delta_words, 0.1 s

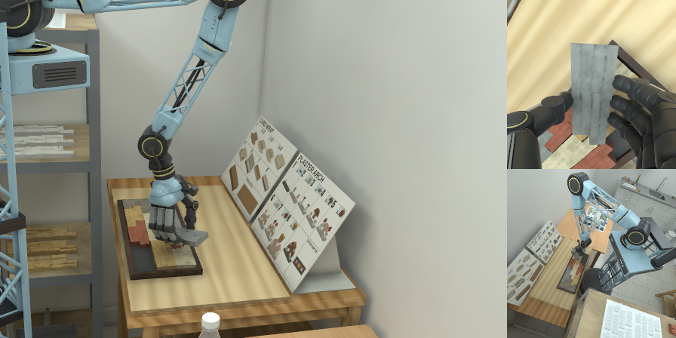R -149 763 1539, 28 96 5, -56 20 -80, 49, tips 0 -37 175, 30 35 178, 0 35 178, -30 35 178. Camera 870, 3 34 94, 100 -8 0

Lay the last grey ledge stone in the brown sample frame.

R left 56 down 8 near 14 tipaway 5 cw 19 tipleft 5 close 15t500518496i500490498m500490498r500490498
